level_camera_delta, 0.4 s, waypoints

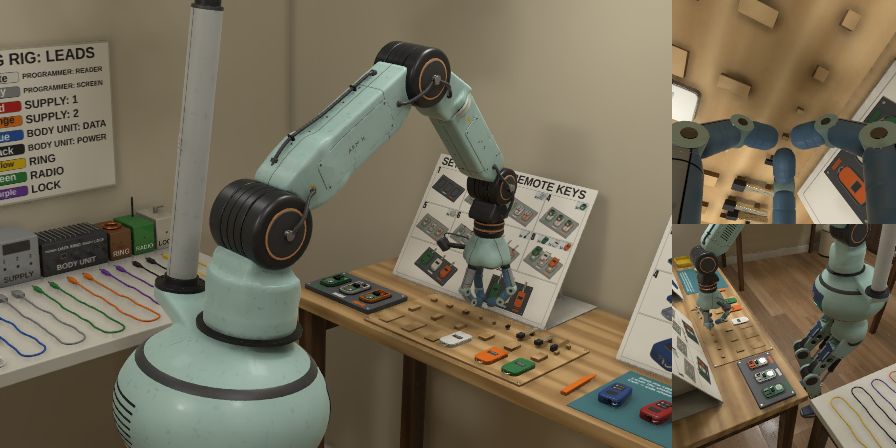R 308 730 1811, 0 100 1, 80 0 60, 12, tips 0 -14 132, 12 7 133, -12 7 133. Base. Camera 770, 0 30 95, 100 -2 0

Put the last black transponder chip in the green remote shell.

R550516466499518499499t500500500i500500500m500500500 B499499500
